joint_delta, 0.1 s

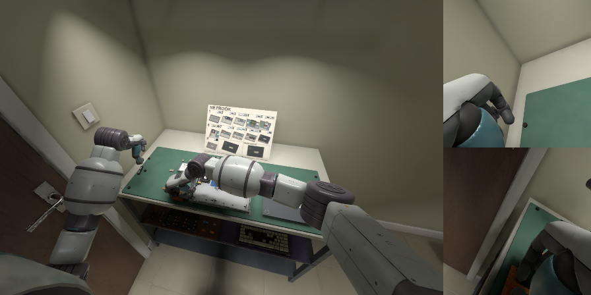R joints 69 5 -89 81 74 -48 -18, 517 323 15, -6 1 -100, -1 100 1, 2, tips 24 42 133, 27 75 135, 9 54 93. L joints 18 31 16 109 18 -83 18, 623 549 148, 7 3 -100, -90 -43 -7, 32, tips 24 -22 137, 24 -94 138, 9 -55 93. Torso joints 553. Base. Head 13 41. Camera 130 19 722, 74 17 -65, 22 -98 0

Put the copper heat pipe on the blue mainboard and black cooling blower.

R500500500499500500499498t500503500i500497500m500501500 L500500500500500500500501t500500500i500500500m500500500 B500500500 E500500
